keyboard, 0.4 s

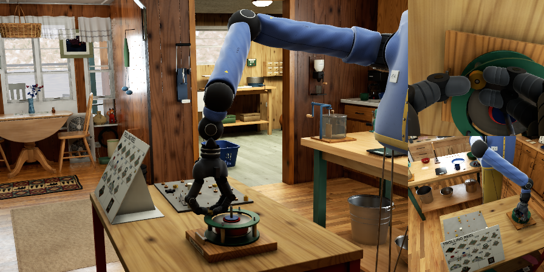R 5 465 1334, -4 100 -3, 90 5 44, 12, tips 0 -18 158, 15 18 160, -15 15 159. Base. Camera 1396, 0 17 99, 100 3 0

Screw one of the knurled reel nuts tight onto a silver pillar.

> a2 w1 e45 x12 thumb 0 2 0 index 0 -1 0 middle 0 -2 -1
